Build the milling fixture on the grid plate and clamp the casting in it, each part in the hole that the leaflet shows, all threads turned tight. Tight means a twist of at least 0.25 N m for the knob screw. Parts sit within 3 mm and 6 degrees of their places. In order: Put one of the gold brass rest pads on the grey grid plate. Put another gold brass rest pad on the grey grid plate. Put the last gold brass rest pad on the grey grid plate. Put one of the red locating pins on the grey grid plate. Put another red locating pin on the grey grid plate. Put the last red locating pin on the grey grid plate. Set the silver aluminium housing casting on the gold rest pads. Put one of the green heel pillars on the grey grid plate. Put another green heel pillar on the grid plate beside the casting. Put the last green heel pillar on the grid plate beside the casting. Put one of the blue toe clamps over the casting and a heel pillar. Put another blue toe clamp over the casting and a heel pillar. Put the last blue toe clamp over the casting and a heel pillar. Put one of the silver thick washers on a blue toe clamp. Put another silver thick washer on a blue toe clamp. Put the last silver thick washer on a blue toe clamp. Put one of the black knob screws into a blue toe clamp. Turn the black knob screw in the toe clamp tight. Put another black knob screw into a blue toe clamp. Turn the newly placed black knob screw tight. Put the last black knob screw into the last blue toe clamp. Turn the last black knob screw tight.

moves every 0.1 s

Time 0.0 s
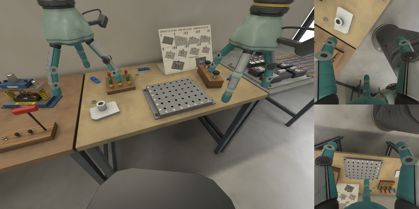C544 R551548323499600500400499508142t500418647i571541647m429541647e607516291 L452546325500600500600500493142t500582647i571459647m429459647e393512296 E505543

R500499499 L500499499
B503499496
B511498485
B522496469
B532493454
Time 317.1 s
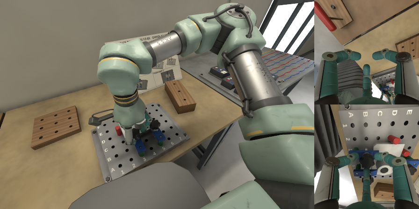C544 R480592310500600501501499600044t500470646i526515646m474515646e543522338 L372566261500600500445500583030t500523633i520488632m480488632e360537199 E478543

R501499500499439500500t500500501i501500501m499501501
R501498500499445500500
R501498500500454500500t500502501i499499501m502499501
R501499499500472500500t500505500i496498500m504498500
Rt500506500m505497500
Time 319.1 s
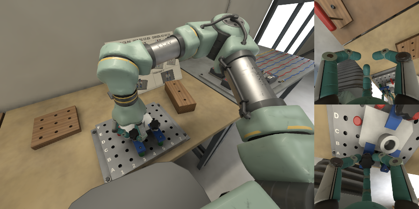C544 R480592310500600499597500526031t500477646i521511646m480512646e543527340 L372566261500600500445500583030t500523633i520488632m480488632e360537199 E478543

R502498499501562500500t500513495i483492492m515488492e499513504
R501498499501561500500t500515493i481491490m518487490
R501498499500561500500t500513495i483493492m516489492
R501498499500562500500t500515493i480491490m518487490
R501498499500562500500t500513495i483493492m515488492
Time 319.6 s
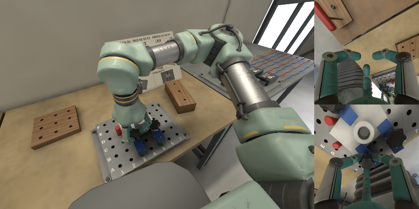C544 R480592310500600499567499426031t500477646i521511646m480512646e543532341 L372566261500600500445500583030t500523633i520488632m480488632e360537198 E478543

R501498499501562500500t500515493i481491490m517487490
R501498498501562500500t500517492i479490488m520486488
R501498498501562500500i478489488m521486488
R501498499500562500500t500518492
R501498499500561500500i477490488m521485488
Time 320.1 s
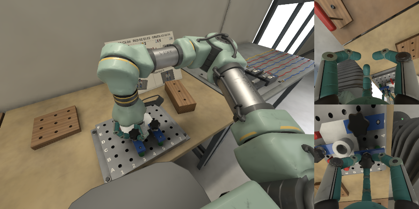C544 R480592310500600500475500403030t500477646i521511646m480512646e542538343 L372566261500600500445500583030t500523633i520488632m480488632e360537198 E478543

R501498499500561501500
R501498499501562500500t500516493i480491490m518487490
R501498499501561500500t500518492i478490488m521486488
R501498499500555500500t500515493i481491490m518487490
R501498499500546501500t500512495i485494493m514490493
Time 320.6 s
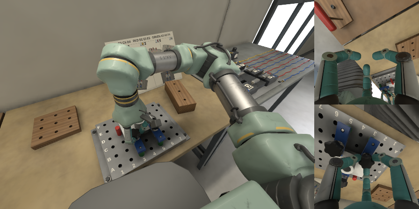C544 R480592310500600500407500463030t500477646i520511646m479511646e540544344 L372566261500600500445500583030t500523633i520488632m480488632e360537199 E478543

R501498499500529501500
R501498499500514500500
Ri485493493
Rm515489492
hold
Rt500510496i488495495m511492495
R501498499500499500500t500503499i496498499m504497499
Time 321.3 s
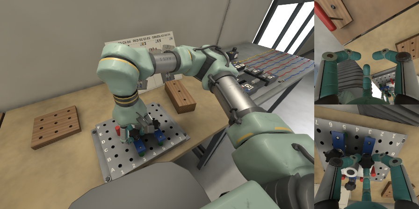C544 R480592310500600500402500481031t500477646i520512646m479511646e540546344 L372566261500600500445500583030t500523633i520488632m480488632e360537199 E478543

R501498499500495500500t500499500i501500500m499500500
R501498499500483500500t500498500i502501500m498501500
R501499499500469500500t500497500i503502500m498502500
R501499499500454500500t500497500i504502500m497503500
R501499500500445500500t500494500i505503500m495504500
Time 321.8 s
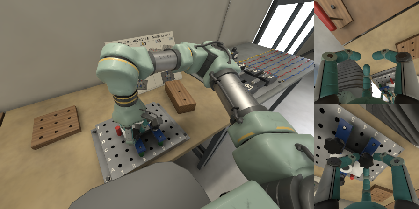C544 R480592310500600500419500441040t500472647i524514646m475514647e540543344 L372566261500600500445500583030t500523633i520488632m480488632e360537199 E478543

R502499500500440500500t500494499
R502499500499439500500t500496500
R502499499499438500500t500499500i502501500
R501499499500438500500
R501499499500438500500
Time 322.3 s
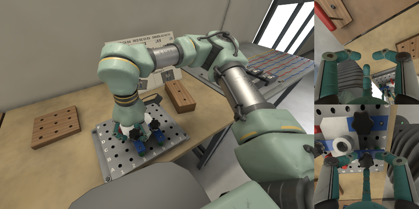C544 R480592310500600500495500400049t500467647i528516646m472516647e542537343 L372566261500600500445500583030t500523633i520488632m480488632e360537199 E478543

R501499500500438500500
R501499500500438500500
R502499500500438500500
R502498499499439500500
R502498499499439500500
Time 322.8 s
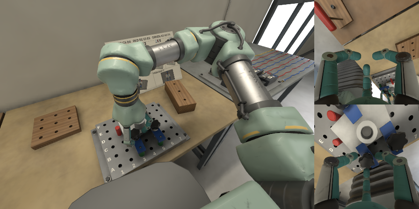C544 R480592310500600500581500441049t500467647i528516646m472516647e543531341 L372566261500600500445500583030t500523633i520488632m480488632e360537199 E478543

R501499499500438500500
R501499500500438500500
R501499499500438500500
R501499499499438500500
R501499499499438500500
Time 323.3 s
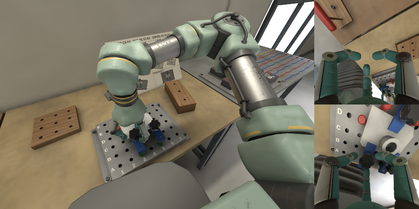C544 R480592310501600500589500545049t500467647i528516646m472516647e543526340 L372566261500600500445500583030t500523633i520488632m480488632e360537199 E478543

R502499500500438500500
R501498500500438500500
R502499499500438500500m501500500
R501499499499438500500t500504499i495497499m506497498
R501499499499439500500t500502500i498499500m502499500
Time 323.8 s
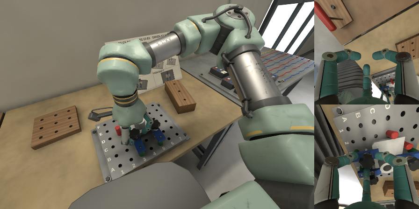C544 R480592310501600500511500599044t500469646i526515646m474515646e543522338 L372566261500600500445500583030t500523633i520488632m480488632e360537199 E478543

R501499500499439500500t500505499i494497499m506496498
R501499500500439500500t500500501i501501501m499501501
R502499499500444500500
R502499499500454500500t500503501i498499501m502499501
R501499499500472500500t500505500i496498500m504498500
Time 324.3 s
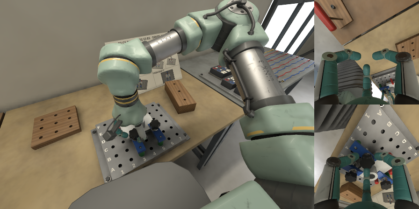C544 R480592310500600501431500573040t500472647i524514647m476514647e543520337 L372566261500600500445500583030t500523633i520488632m480488632e360537199 E478543

Rt500506500m505497500
R501499500500499500500t500505500i495497500m505497500
R501499500500505500500t500505498i495497498m506497498
R501499499500517500500t500511495i487492494m514492493
R501499499500531501500t500514493i482490490m518490490
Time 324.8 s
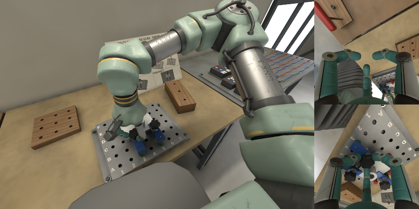C544 R480592310501600500437500578031t500477646i521511646m480512646e543520337 L372566261500600500445500583030t500523633i520488632m480488632e360537199 E478543

R501499499500546501500t500512494i484492492m515490492
R501498499500556500500t500512495i484492492m515490492
R501498499500560500500
R501498499501562500500t500513495i483492492m515489492
R501498499501562500500
